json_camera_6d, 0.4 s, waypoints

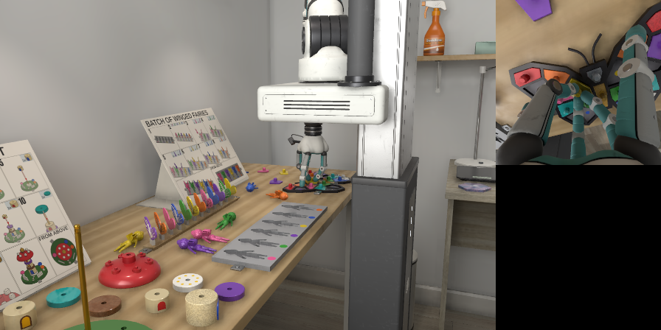R 224 43 1569, 2 98 21, 98 2 -19, 8, tips 0 -12 145, 100 -33 140, 7 9 145, -7 10 145, -89 -29 145. Base. Camera 407, -2 -98 -21
{"arm": {"position": [0.224, 0.043, 1.569], "rotation": [0.195, -0.213, 0.957, 0.981, 0.023, -0.194], "gripper": 0.008, "thumb": [0.000, -0.012, 0.145], "index": [0.100, -0.033, 0.140], "middle": [0.007, 0.009, 0.145], "ring": [-0.007, 0.010, 0.145], "little": [-0.089, -0.029, 0.145]}, "base": [0.000, 0.000, 0.000]}

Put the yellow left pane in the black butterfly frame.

{"arm": {"position": [0.224, 0.048, 1.571], "rotation": [0.203, -0.212, 0.956, 0.979, 0.025, -0.203], "gripper": 0.009, "thumb": [0.000, -0.013, 0.145], "index": [0.100, -0.032, 0.140], "middle": [0.007, 0.010, 0.145], "ring": [-0.007, 0.011, 0.145], "little": [-0.089, -0.029, 0.145]}, "base": [0.000, 0.000, 0.000]}
